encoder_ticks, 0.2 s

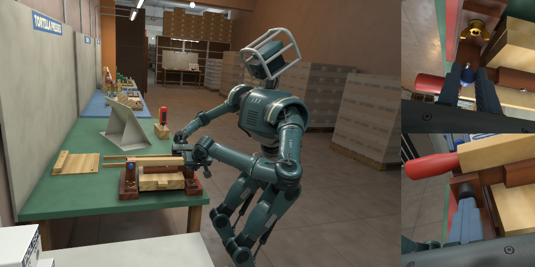R joints 41 46 -67 102 -53 36 -80, 409 -19 887, 4 96 -29, 100 -4 1, 0. L joints 49 54 -57 111 -82 65 132, 413 117 919, -1 -67 -74, 100 -2 1, 19. Torso joints 392. Base. Camera 708 1104 1387, -29 -91 -29, -96 28 8
2511,2573,1284,3213,1442,2463,1137,0,2608,2665,1399,3312,1117,2790,3553,19,392,0,0,2048

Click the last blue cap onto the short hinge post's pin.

2518,2563,1278,3210,1433,2455,1147,0,2608,2665,1399,3311,1117,2790,3552,15,392,0,0,2048
